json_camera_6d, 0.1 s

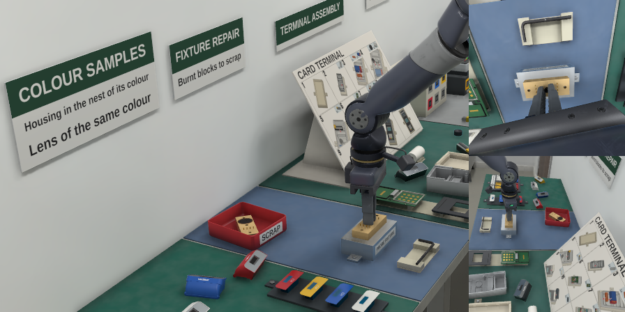R 275 124 1592, 8 93 36, -39 37 -84, 9. Base. Camera 792, -7 -93 -37
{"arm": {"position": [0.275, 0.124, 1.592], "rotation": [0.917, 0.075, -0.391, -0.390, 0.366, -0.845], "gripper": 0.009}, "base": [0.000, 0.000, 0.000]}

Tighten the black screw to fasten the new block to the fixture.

{"arm": {"position": [0.275, 0.125, 1.592], "rotation": [0.951, 0.038, -0.307, -0.298, 0.372, -0.879], "gripper": 0.000}, "base": [0.000, 0.000, 0.000]}
